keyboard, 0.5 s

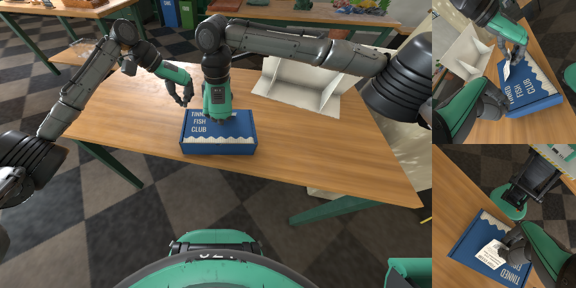R 31 320 347, 11 84 53, -1 54 -84, 0, tips 15 40 124, 21 51 125, 4 50 125, -13 47 122, -28 49 109. L -112 323 406, 0 100 0, -99 0 -14, 0, tips 14 -41 124, 21 -51 126, 4 -49 125, -13 -51 122, -28 -53 109. Base. Head 0 46. Camera 1264, 0 81 58, 100 0 0

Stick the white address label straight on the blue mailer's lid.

R> r5 w2 k1
